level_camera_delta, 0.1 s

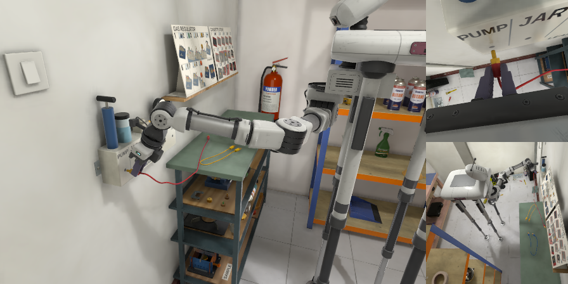R -238 417 770, -46 87 16, 33 0 94, 14. Base. Camera 1392, 0 38 93, 100 -1 0

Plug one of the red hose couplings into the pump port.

R496499501500500499486 B500500500
